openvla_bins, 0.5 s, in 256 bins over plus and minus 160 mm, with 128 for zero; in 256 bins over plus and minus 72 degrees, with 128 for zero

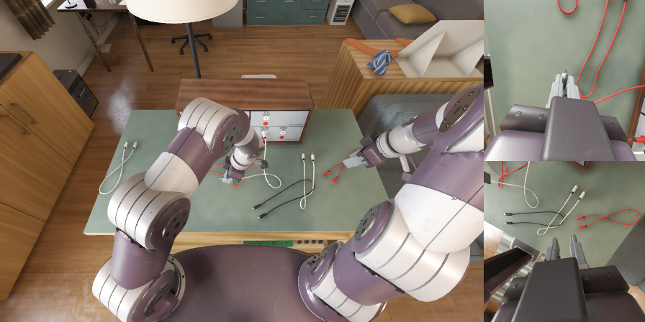R 337 -3 665, -24 28 93, 77 -53 36, 24. L -53 64 819, -37 50 79, 13 -81 57, 10. Base. Head 0 55. Camera 783, 0 -56 -83

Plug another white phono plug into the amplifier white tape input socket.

128 128 128 128 128 128 64 128 87 128 122 154 174 0 128 128 128 128 128
